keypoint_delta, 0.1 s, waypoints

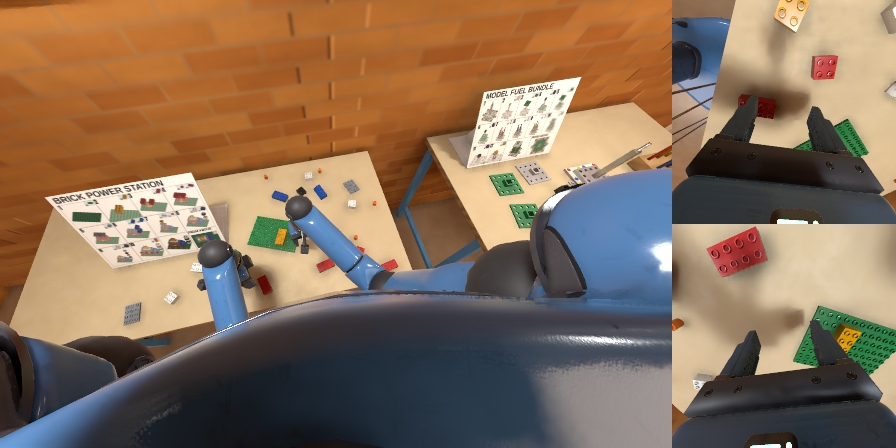R -106 766 310, -1 100 0, -95 -1 -30, 71. L -303 761 176, -1 100 0, -51 -1 86, 70. Base. Camera 1571, 0 90 44, 100 0 0

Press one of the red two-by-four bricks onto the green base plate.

R577499481487500529518502471 L541510480502500499502499500 B501500500
